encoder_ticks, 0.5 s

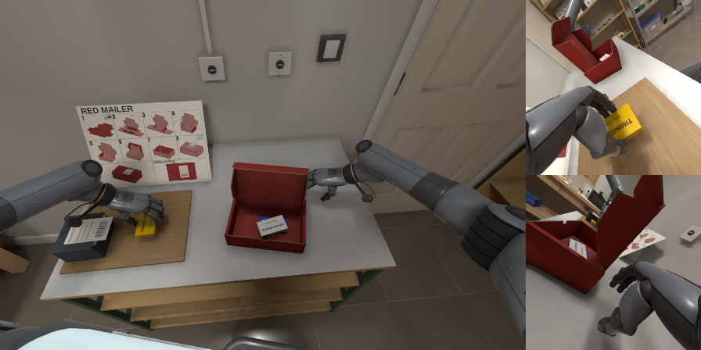R joints 55 36 -67 54 130 -53 -87, 615 -93 855, 2 26 -96, 8 96 26, 62, tips 17 8 124, 27 86 125, 6 86 125, -16 86 121. L joints 4 78 -28 91 117 -55 -83, 427 426 862, 0 0 -100, -32 95 0, 51, tips 17 -13 124, 27 -80 125, 6 -81 125, -16 -82 121. Torso joints 764. Base. Head 9 50. Camera 126 11 1514, 64 10 -76, 15 -99 0
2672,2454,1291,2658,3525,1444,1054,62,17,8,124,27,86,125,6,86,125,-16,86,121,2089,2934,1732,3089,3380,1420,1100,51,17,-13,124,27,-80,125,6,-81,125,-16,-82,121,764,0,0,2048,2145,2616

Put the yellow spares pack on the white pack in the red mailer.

2671,2455,1290,2660,3525,1445,1054,62,17,8,124,28,86,125,6,86,125,-17,86,121,2074,2970,1758,3121,3402,1415,1117,36,18,-30,122,26,-71,124,6,-77,124,-16,-80,121,764,0,0,2048,2144,2616
